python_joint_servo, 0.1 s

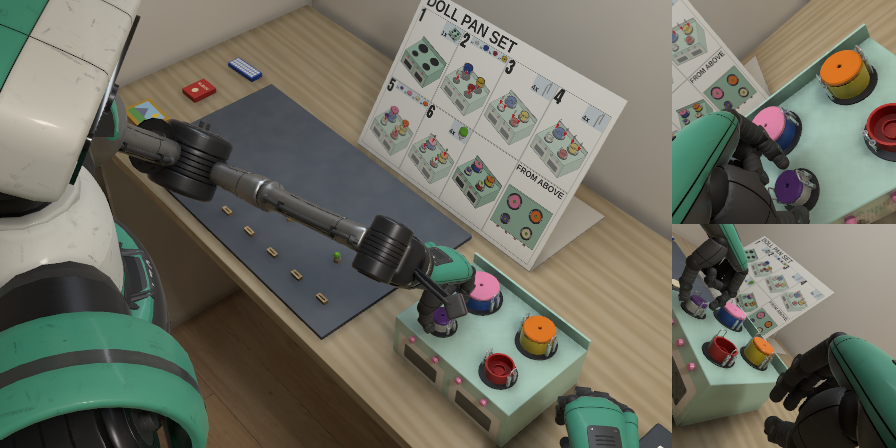R joints 23 22 -1 83 84 -74 -70, 538 -172 136, 21 46 -86, 36 79 50, 12, tips 15 33 124, 21 60 125, 4 61 125, -12 61 122, -28 63 109. L joints 42 23 -60 104 6 -95 78, 487 56 107, 2 0 -100, -94 -35 -2, 23, tips 15 -21 124, 15 -73 126, 7 -44 73, -10 -41 62, -22 -39 58. Torso joints 292. Base. Camera 99 -584 1029, 24 66 -71, 94 -34 0
right.servo_j([0.403, 0.384, -0.025, 1.441, 1.461, -1.292, -1.222])
right.gripper.move(0.012)
right.move_thumb(0.015, 0.033, 0.124)
right.move_index(0.021, 0.060, 0.125)
right.move_middle(0.004, 0.061, 0.125)
right.move_ring(-0.012, 0.061, 0.122)
right.move_little(-0.028, 0.063, 0.109)
left.servo_j([0.735, 0.406, -1.054, 1.821, 0.113, -1.667, 1.359])
left.gripper.move(0.023)
left.move_thumb(0.015, -0.021, 0.124)
left.move_index(0.015, -0.073, 0.126)
left.move_middle(0.007, -0.044, 0.073)
left.move_ring(-0.010, -0.041, 0.062)
left.move_little(-0.022, -0.039, 0.058)
torso.move(0.292)
base.move(0.000, 0.000, 0.000)

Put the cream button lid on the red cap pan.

right.move_ring(-0.013, 0.061, 0.122)
left.move_index(0.015, -0.074, 0.126)
left.move_ring(-0.010, -0.041, 0.065)
left.move_little(-0.021, -0.039, 0.059)
